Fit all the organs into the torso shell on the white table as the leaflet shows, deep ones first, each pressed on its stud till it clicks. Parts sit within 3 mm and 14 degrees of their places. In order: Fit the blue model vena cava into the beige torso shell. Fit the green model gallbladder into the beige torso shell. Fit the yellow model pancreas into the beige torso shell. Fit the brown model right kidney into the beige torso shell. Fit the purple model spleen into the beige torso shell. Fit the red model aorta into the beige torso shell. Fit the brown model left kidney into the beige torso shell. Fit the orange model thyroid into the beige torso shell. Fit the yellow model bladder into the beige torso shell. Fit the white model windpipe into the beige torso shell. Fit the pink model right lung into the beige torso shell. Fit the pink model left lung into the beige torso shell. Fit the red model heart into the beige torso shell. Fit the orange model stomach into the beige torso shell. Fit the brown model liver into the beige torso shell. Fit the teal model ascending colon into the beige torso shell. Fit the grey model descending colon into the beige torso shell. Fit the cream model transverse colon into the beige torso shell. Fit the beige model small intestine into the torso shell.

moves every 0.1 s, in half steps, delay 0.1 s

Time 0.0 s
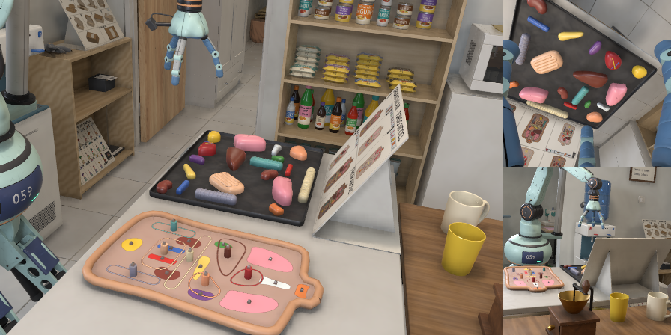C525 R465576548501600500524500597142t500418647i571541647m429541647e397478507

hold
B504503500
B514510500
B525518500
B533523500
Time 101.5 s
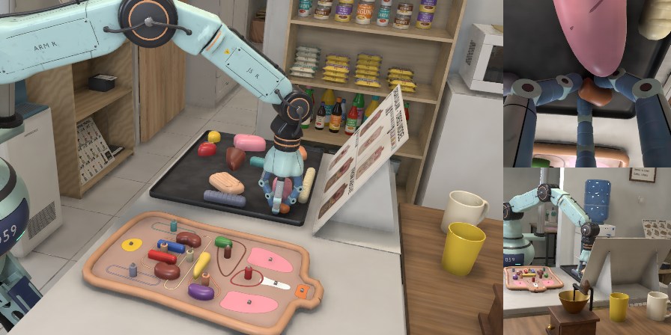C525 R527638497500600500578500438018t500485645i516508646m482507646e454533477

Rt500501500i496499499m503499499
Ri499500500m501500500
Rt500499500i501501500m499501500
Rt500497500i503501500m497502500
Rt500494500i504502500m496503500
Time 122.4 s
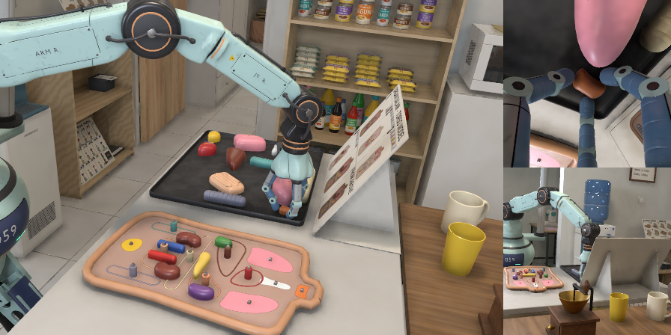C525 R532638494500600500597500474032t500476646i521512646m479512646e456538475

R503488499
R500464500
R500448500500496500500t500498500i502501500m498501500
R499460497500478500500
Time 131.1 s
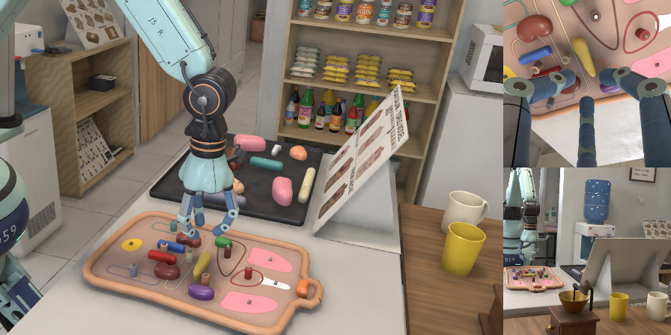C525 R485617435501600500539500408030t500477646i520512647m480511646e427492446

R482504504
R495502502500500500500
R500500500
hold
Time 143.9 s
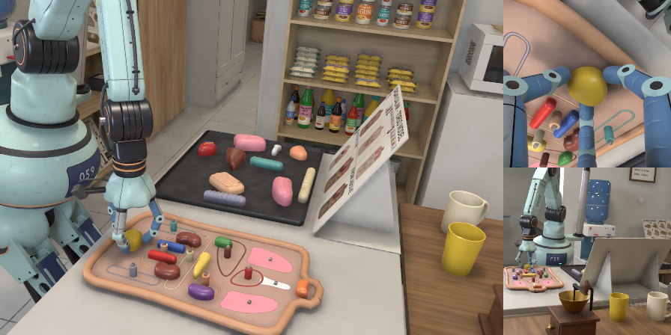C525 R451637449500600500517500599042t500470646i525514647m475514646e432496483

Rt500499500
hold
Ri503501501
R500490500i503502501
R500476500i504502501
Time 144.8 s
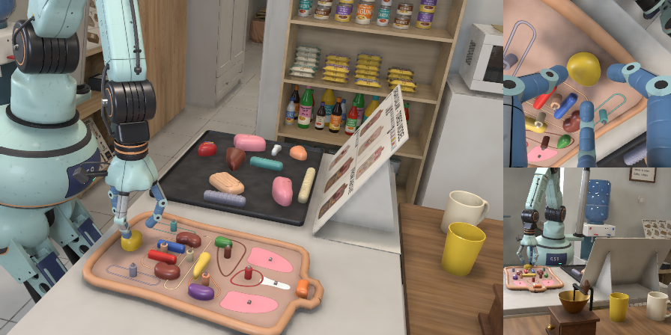C525 R452627451500600500515500599047t500468646i528516647m473515647e429491489

R547484583502474501500t500501500i497499499m502499499
R556496601500470500500t500504499i494497498m505497498
R561498608501466498500t500500501i500500501m500500501
R562500611503464499500t500503499i496498499m505498499
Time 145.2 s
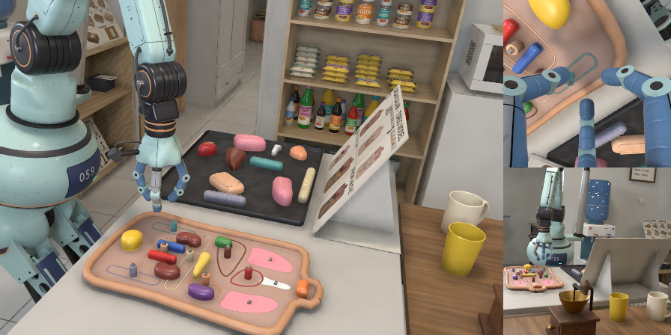C525 R463623471500600499493501600036t500472645i522513645m478513645e430487500

R563500613503464499500t500500501i501500501m500500501
R563500613501464498500i503502501m497502501
R563500613501464498500t500499501
R563500613502464501500i503502501
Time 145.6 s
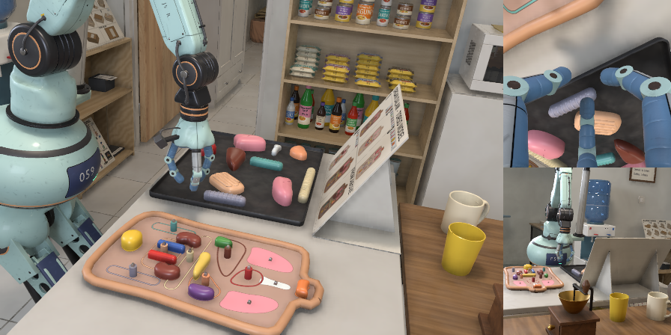C525 R477623496500600499466501594037t500472646i523513646m477513646e435486511

R564500612502464501500
R566500613503464499500
R565502614503464499500
R565502614503464499500
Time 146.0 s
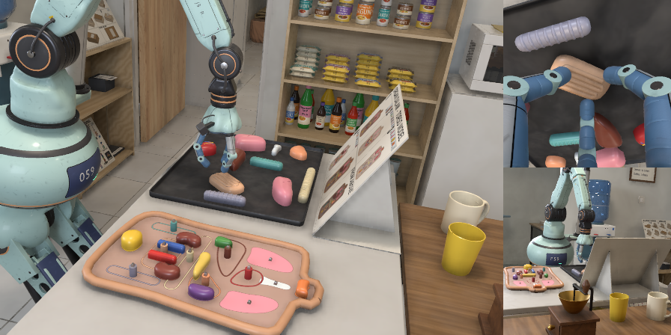C525 R491623520499600499442500582040t500472646i524514647m476514646e441489522

R565500614503464499500
R564500612503464499500
R565502614503464499500
R565502614503464499500
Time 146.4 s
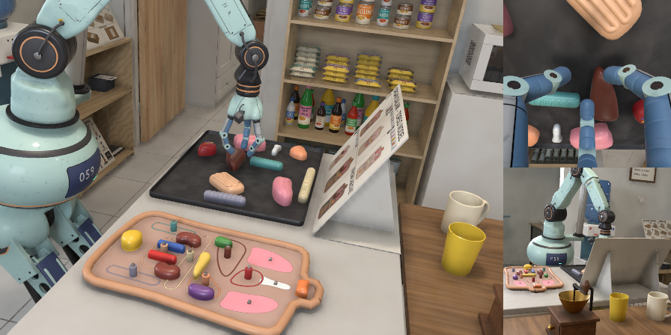C525 R505623546499600500422500562040t500472646i524514647m476514646e448494533

R564502612501464498500
R564504612501464498500
R561510605503466499500
R554516595503470499500
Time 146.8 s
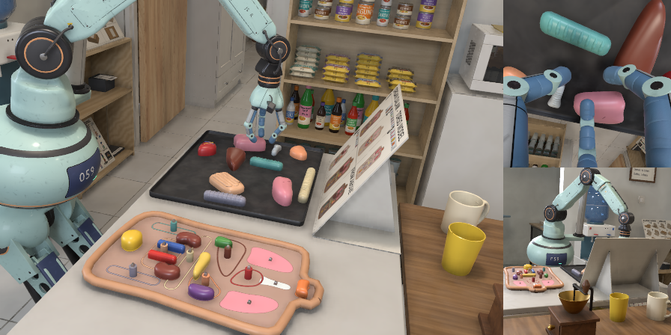C525 R520624573499600499407499536040t500472646i524514647m476514646e458508548

R542516576503476499500
R530512551501484498500
R516508526501492498500
hold
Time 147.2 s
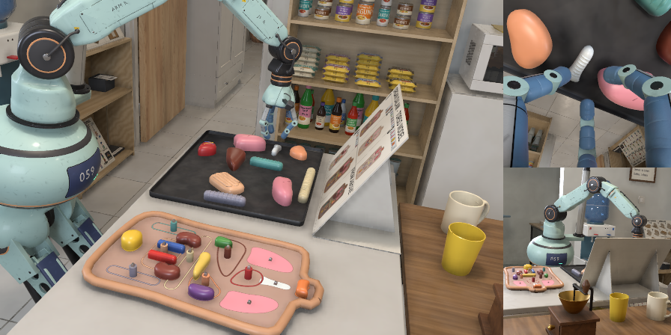C525 R527626585499600499403500524040t500472646i524514647m476514646e462515554

R502500501
hold
hold
R501514498
R500534496
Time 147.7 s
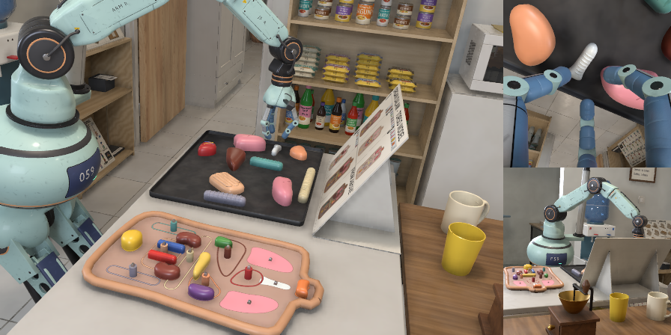C525 R528627585500600500403500523040t500472646i524514647m476514646e462517555

R500544496500502500500
R501542498
R500534500
R500524500
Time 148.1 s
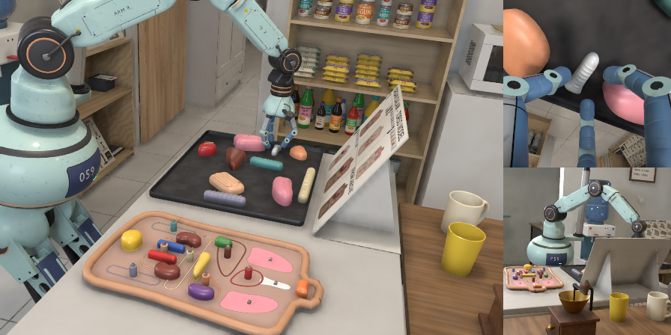C525 R528635585500600500403500524040t500472646i524514647m476514646e465521556

R500512500
R500504500
hold
Rt500501500i499499500
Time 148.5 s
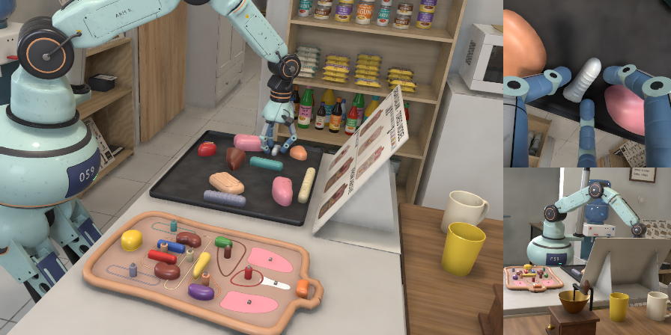C525 R528638585500600500403500524040t500472646i524514647m476514646e465523556

Rt500505500i496497500m504498500
Ri495497500
Rt500505500i495497500m504498500
Rt500505500i495497500m504498500
Rt500505500i495497500m504498500
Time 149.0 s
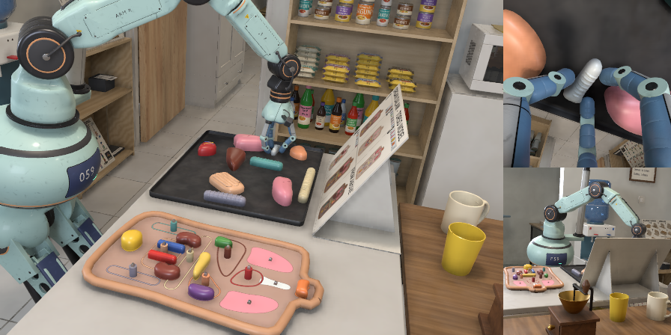C525 R528638585500600500403500524031t500477647i520511647m479513646e465523556

Rt500499500i499500500m504497500
Rm504497500
Rm505496499
Rm505496499
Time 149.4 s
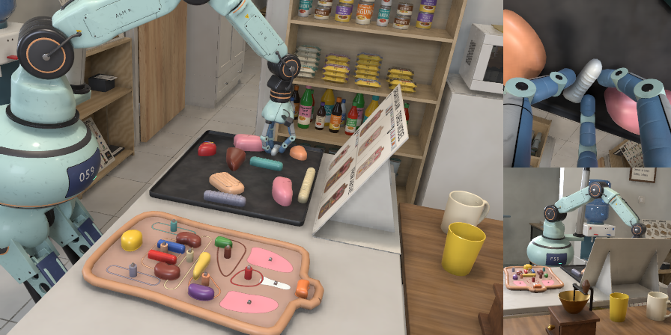C525 R528638585500600500403500524027t500477647i518511647m482511647e465523556

Rm502498500
Rt500505498i495496497m503498498
Rt500509497i491494496m506495497
Rm506495496
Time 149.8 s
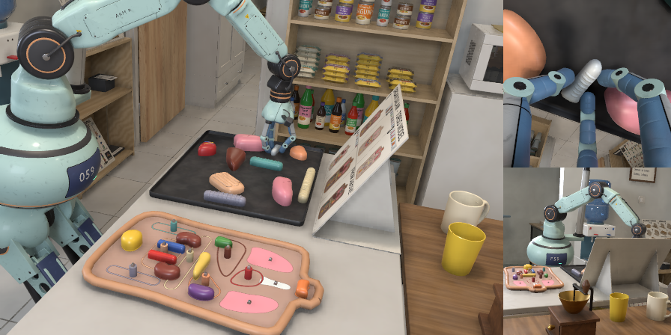C525 R528638585500600500403500524025t500476647i517511647m485509647e465523556

Rm506495496
hold
Ri496496498
Rm504495498
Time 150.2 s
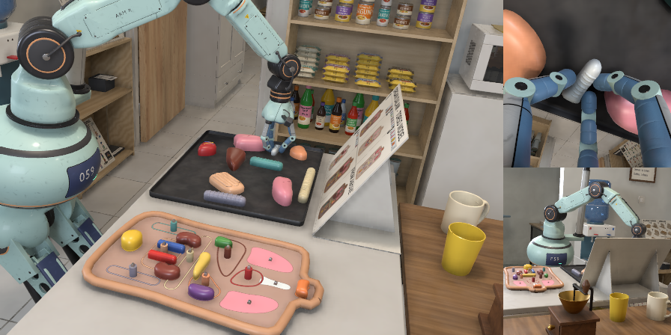C525 R528638585500600500403500524019t500478647i512509645m489509645e465523556

hold
R500490500
R500476500
R499460497500502500500
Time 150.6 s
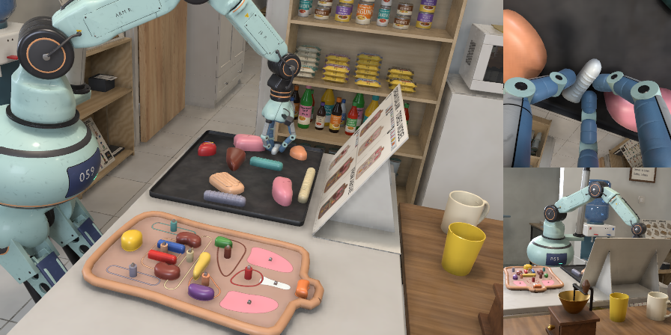C525 R528637585500600500403500524018t500477647i512509645m489509645e465522556

R501444494500506500500
R500446478500518500500
R499464454500538500500
R498482429500558500500
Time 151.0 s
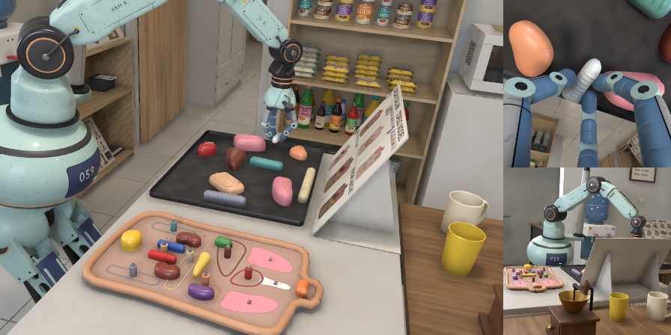C525 R528626581500600500406500534018t500477647i512509645m489509645e462516553

R498494411500572500500
R497498402499582502500
R495500396499586502500
R496500394497590501500
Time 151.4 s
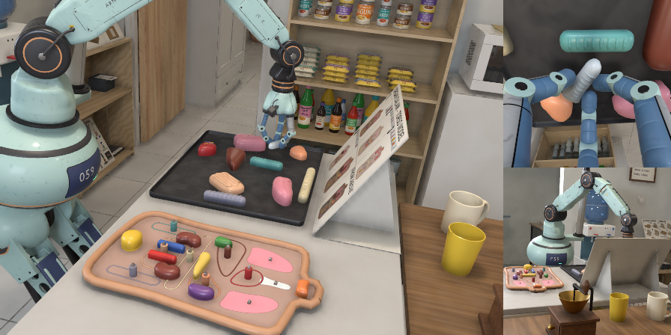C525 R527625558500600501447499584018t500477647i512509645m489509645e461509541

R496500394497588501500
R497500393500588500500
R497500393500590500500
R498500395497588501500
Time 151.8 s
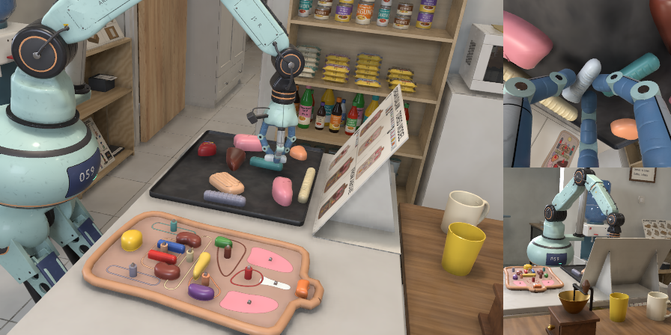C525 R526625538500600501503499600018t500477647i511509645m489509645e460507532

R496500394497588501500
R496500394499588502500
R498500395499588502500
R498502395497588501500
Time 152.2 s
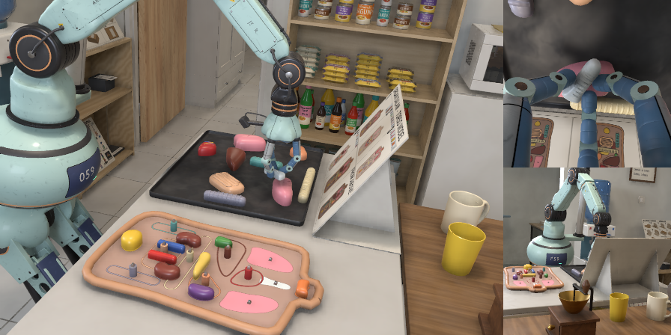C525 R525625514500600501565499576018t500477647i511509645m489509645e459506521

R495500396497588501500
R495500396498588499500
R496502394498588499500
R498500395499588502500
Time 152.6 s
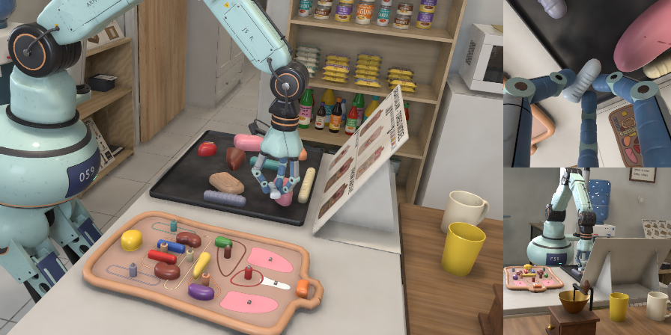C525 R524625491500600500598500518017t500477647i511509645m489509645e459508511

R497500397499588502500
R496502394498588499500
R496500394498588499500
R498500395497588501500
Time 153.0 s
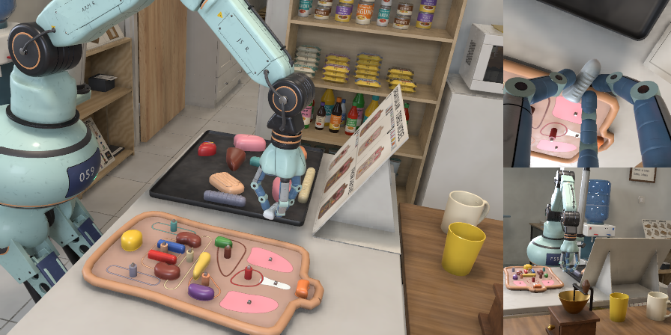C525 R523625465500600501584500445017t500477647i511509645m490509645e458514497

R497502393499590502500
R498506395500588500500
R496510394498588499500
R496514403497582501500
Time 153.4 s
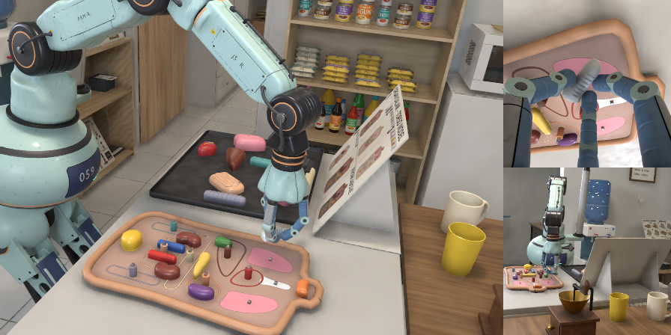C525 R522626444500600501538501408017t500477647i511509645m490509645e458522487

R496518411497576501500
R498518429498560499500
R498516452498540499500
R499508475498522499500
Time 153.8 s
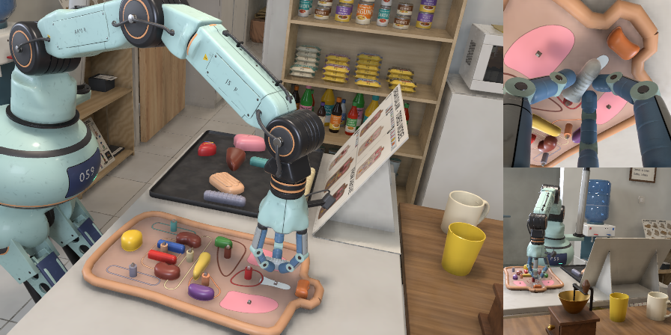C525 R522629427500600501488501401017t500477647i511509644m490509645e458534477

R500504491
hold
hold
hold
R501508503500502500500
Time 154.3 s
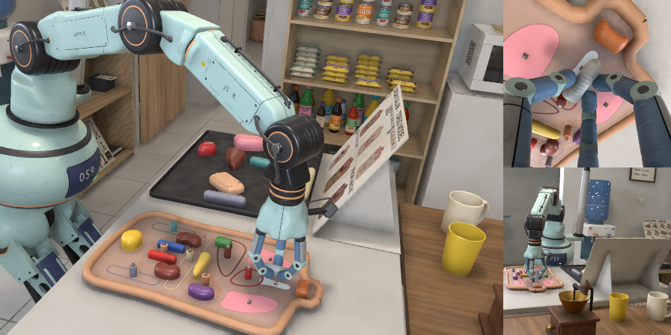C525 R521630425500600500482500402017t500477647i511509644m490509645e458537476

R501516503500506500500
R501518503
R501516503
R500516500
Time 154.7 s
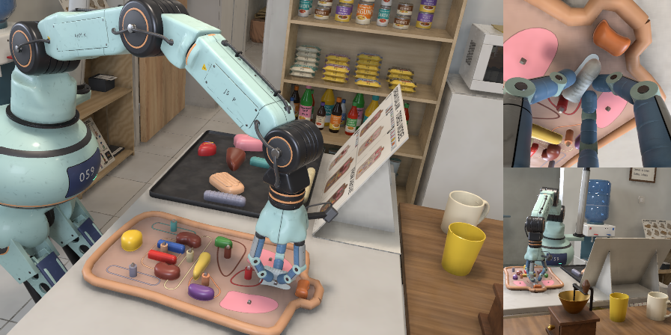C525 R522633425500600500479500402017t500477647i511509644m490509645e458538475

R500516500
R500512500
R500508500
R500508500
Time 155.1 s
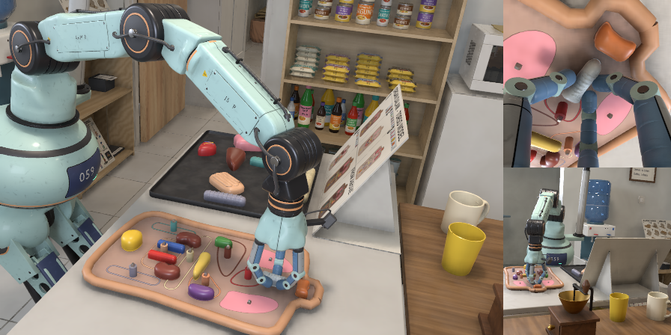C525 R522636425500600500479500402017t500477647i511509644m490509645e459540475

R500510500i499496499m502494498
Ri498496498m503495498
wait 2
R503508504t500506498i500497500m501496499
R502504505t500503498i504500501m496499500
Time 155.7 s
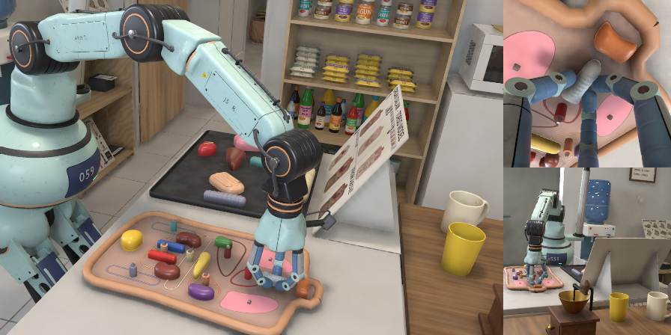C525 R522636425501600500479500402017t500478647i510508644m490509644e459541475

R501492503t500499500i510503503m491502502
R500476500t500497500i511503503m489503502
R500454509i511503502m489502502
R497442523500502500500t500495501i508503501m491503501
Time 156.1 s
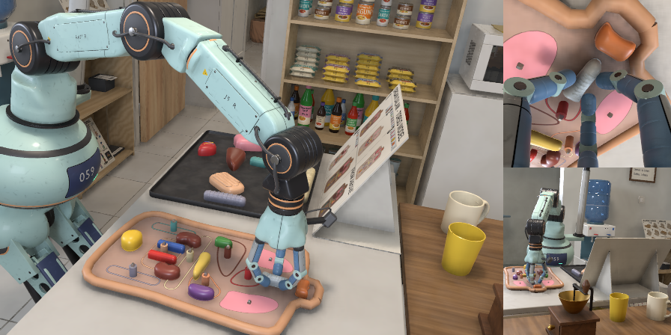C525 R522633425500600500479500402029t500476646i519511646m481512646e458536476

R495450554t500484500i515508500m485508500
R491466583501504503500t500481500i516510500m484510500
R489482609501506503500
R487494626500506500500t500493500
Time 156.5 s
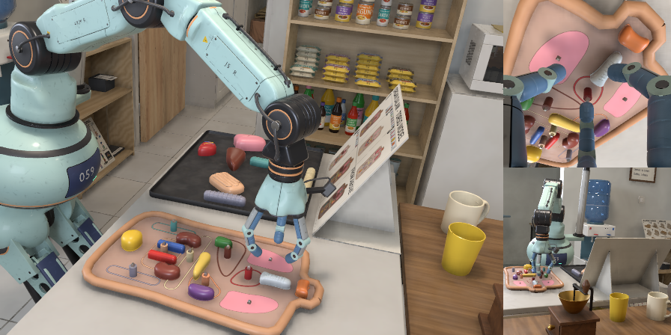C525 R521624437500600500478500403058t500462647i532518647m468518647e457524483

R486498632500506500500
R488500633502506501500
R488500633502506501500
R487500635502506501500
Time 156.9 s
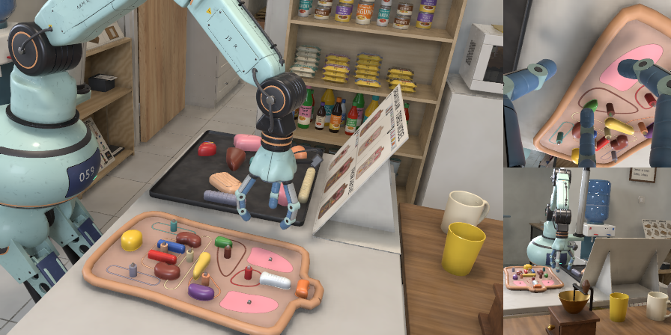C525 R518623469501600500473500404073t500455647i539523647m462522647e455507501

R486498632502506501500
R487498635502506501500
R488500633502506501500
R488500633502506501500
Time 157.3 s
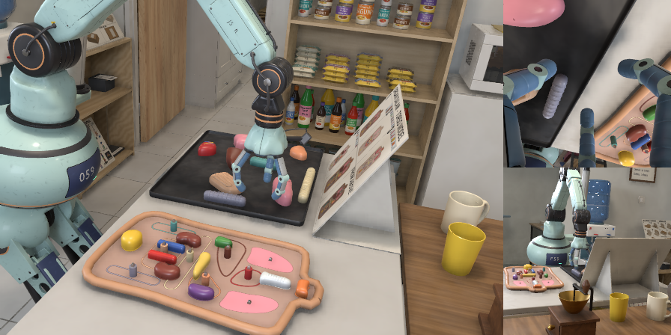C525 R515623495501600500469500405073t500455647i539523647m461522647e453501512

R488500633502506501500
R485498634500506500500
R486500632500506500500
R487500635502506501500
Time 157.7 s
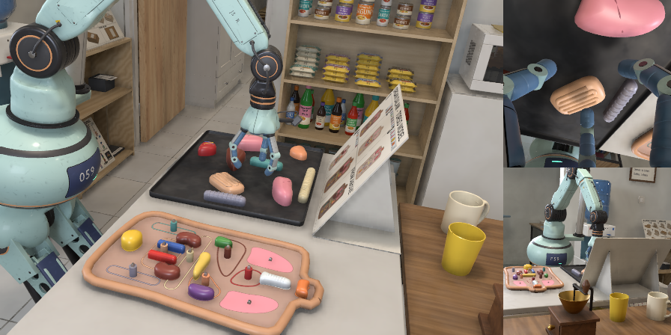C525 R512623525501600500464500407073t500455647i539523647m461522647e452498525

R489500636502506501500
R488500633502506501500
R487502630502506501500
R487504630502506501500
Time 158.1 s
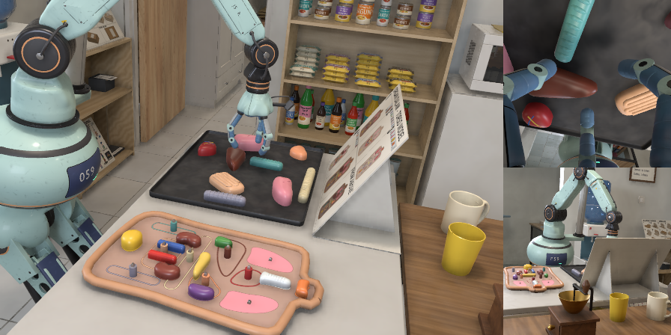C525 R509623555500600500460500408073t500455647i539523647m461522647e452498538

R488510624500506500500
R490514607500504500500
R494514578503504499500
R496510547
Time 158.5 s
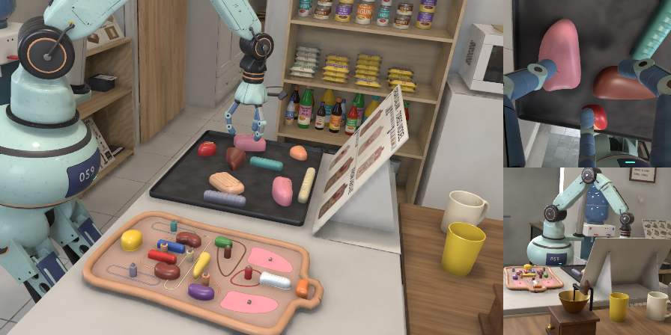C525 R507625584500600499456499410073t500455647i539523647m461522647e452503554

R498506521
R499502506
hold
hold
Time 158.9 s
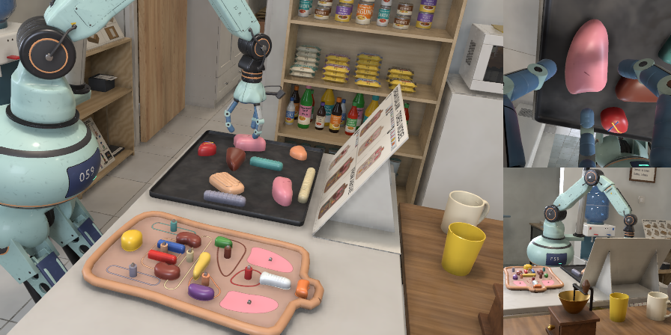C525 R506626588500600500455500411073t500455647i539523647m461522647e453504555

R500520500
R502540501
R502542501
R500536500
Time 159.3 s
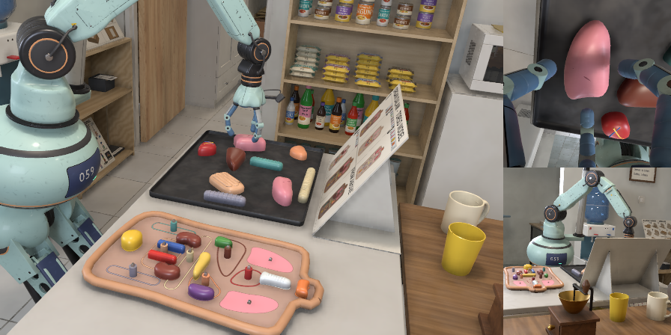C525 R506631588500600500455500411073t500455647i539523647m461522647e454506556

R498526499
R500518500
R500510500
hold
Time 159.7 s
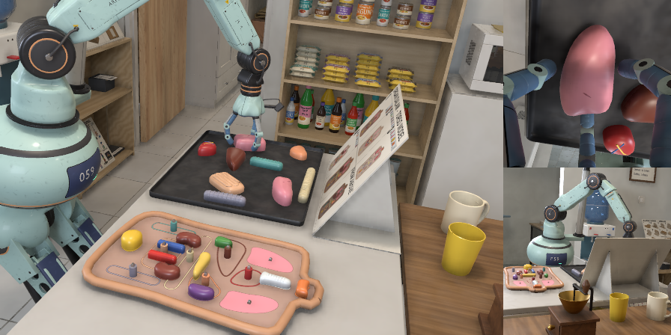C525 R506637588500600500455500411073t500455647i539523647m461522647e457510557

hold
Rt500505500i496497500m504497500
hold
Rt500505500i496497500m504497500
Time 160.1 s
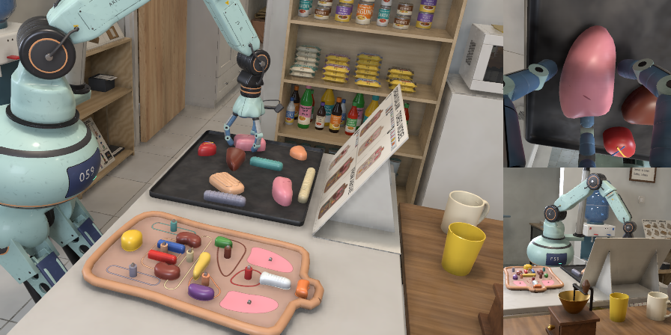C525 R506637588500600501455501411069t500458647i537521647m463521647e457510557

Rt500505500i495497500m505498500
Rt500506500i495498500m500501500
Rt500506500i495497500m499501500
Rt500502499i497498499m504498499
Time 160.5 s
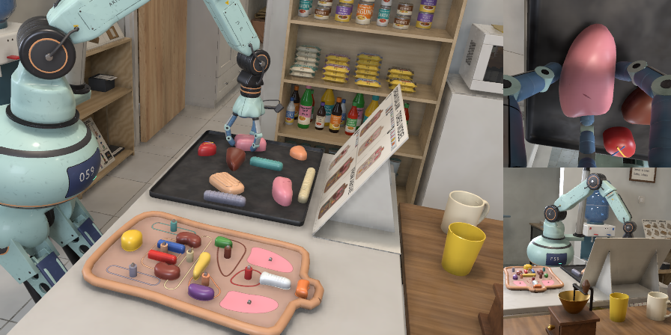C525 R506637588500600501455501411061t500463647i533519647m465520647e457510557

Rt500505498i493495498m509495498
Rt500507498i491494497m511494498
Rm509495498
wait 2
R500484500
R501468498
R500450491500502500500
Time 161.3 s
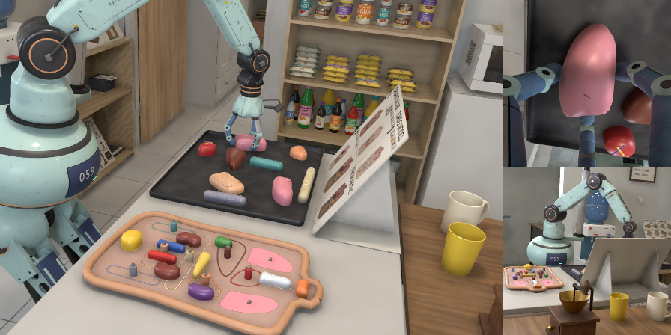C525 R506636588500600500455500411058t500464647i532519647m467519647e456509557

R503442477
R506452449500504500500i492493497
R508470419499508502500
R509486395499510502500
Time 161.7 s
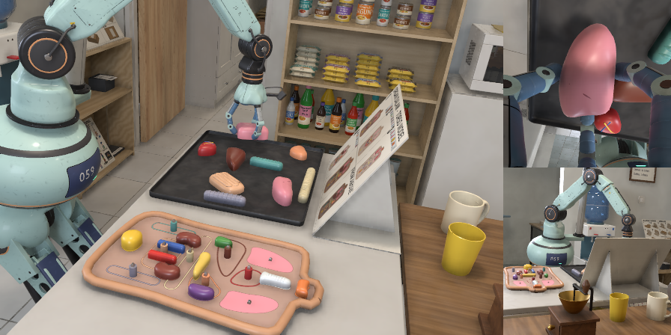C525 R507625582500600501453501412058t500464647i532519646m467519647e452502552

R510496379500510500500
R509498372500510500500
R509498372498510499500
R510500370498510499500
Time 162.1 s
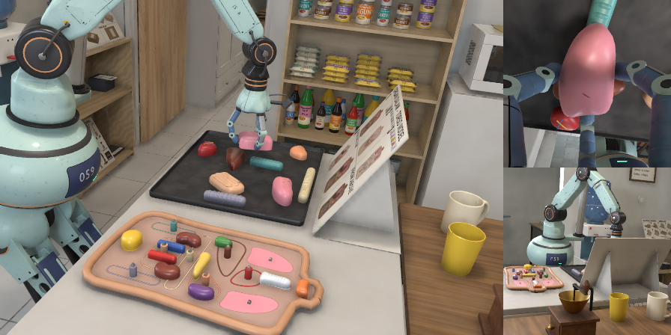C525 R509624557500600501447501415058t500463647i533518646m467519646e452498539

R512500371500510500500
R511500369499512502500
R510500370497512501500
R511500373498510499500
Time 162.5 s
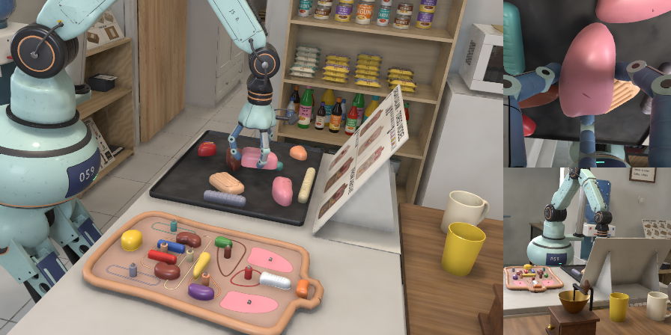C525 R511624528500600501440501420058t500463647i533518646m468519646e452498526

R512500371498510499500
R511500369498510499500i492493498m506496499
R510500370498510499500
R510500370498512499500
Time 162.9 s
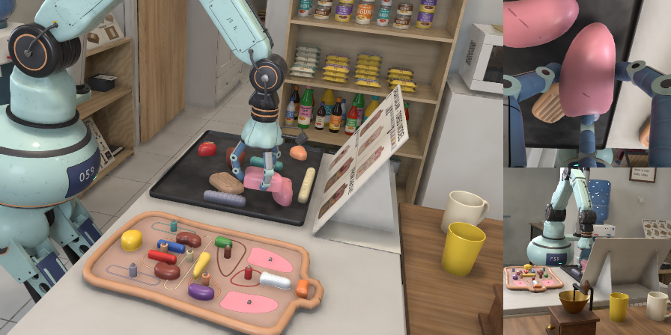C525 R514624496500600501433501426058t500463647i533518646m468519647e453502510

R511500373499512502500
R512504371499510502500
R511508373498510499500
R510514384498510499500
